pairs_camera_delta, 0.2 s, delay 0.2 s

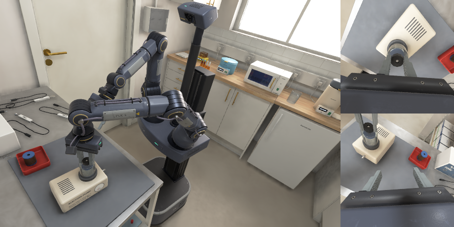R -358 39 819, -47 87 -15, -87 -48 -13, 79. L -320 179 693, -18 81 56, -98 -21 -1, 29. Base. Camera 755, 18 -81 -55

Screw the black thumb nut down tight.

R: position x=+0 y=+0 z=+0 | L: position x=+0 y=+0 z=+0 rotation rx=-0.1 ry=+0.8 rz=+0.5 grip=+31 | base forward=+0 left=+0 turn_left=+0.0
